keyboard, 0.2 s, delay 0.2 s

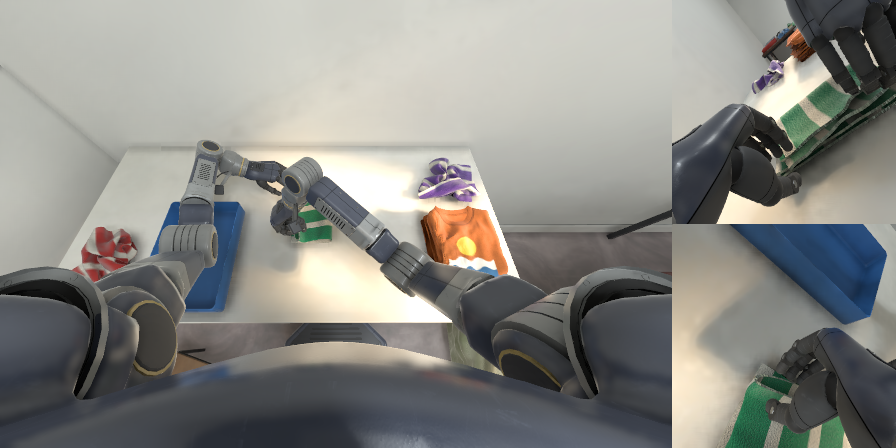R -122 610 302, 28 96 0, -96 28 0, 32, tips 15 24 124, 21 70 125, 4 71 125, -12 71 122, -27 73 109. L -177 621 454, 38 92 0, -92 38 0, 27, tips 15 -26 124, 21 -68 125, 4 -68 125, -13 -67 122, -28 -70 109. Base. Head 0 62. Camera 666, 0 88 47, 100 0 0

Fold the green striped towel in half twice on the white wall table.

R> f8 s2 j1 L> d4 f6 s1 l3 x22 thumb 1 -17 -5 index 0 9 -2 middle 0 5 -1
